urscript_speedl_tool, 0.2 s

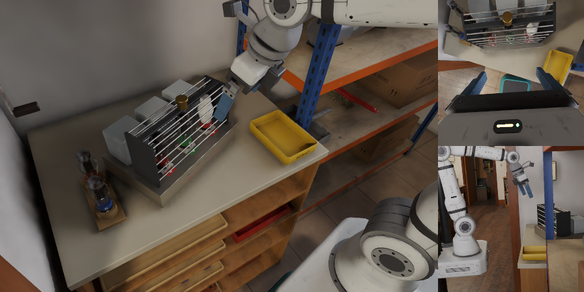R 47 364 483, -28 94 19, 59 1 81, 110. Camera 649, 2 72 70, 100 -3 0

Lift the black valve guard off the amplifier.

speedl(in_tool([0.126, -0.003, 0.078, 0.00, 0.00, 0.00]), a=5)
rq_move(93)
